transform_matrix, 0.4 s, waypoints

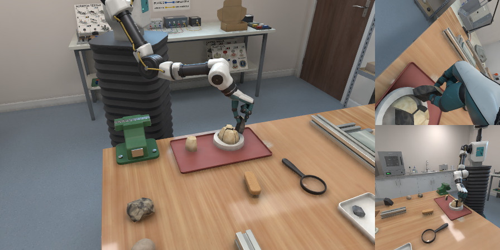R 585 -316 102, 11 -23 -97, 87 49 -2, 6, tips 15 32 124, 15 61 125, 7 45 63, -10 43 56, -22 42 50. Base. Camera 587 -1258 660, -21 82 -54, 97 23 -2
matrix: -0.476 0.873 0.106 0.585 0.841 0.487 -0.234 -0.316 -0.256 -0.022 -0.967 0.102; gripper: 0.006; thumb: 0.015 0.032 0.124; index: 0.015 0.061 0.125; middle: 0.007 0.045 0.063; ring: -0.010 0.043 0.056; little: -0.022 0.042 0.050
base: 0.000 0.000 0.000

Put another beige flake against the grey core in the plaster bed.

matrix: -0.472 0.875 0.105 0.584 0.843 0.483 -0.236 -0.317 -0.257 -0.023 -0.966 0.098; gripper: 0.000; thumb: 0.016 0.047 0.120; index: 0.017 0.047 0.120; little: -0.022 0.042 0.051
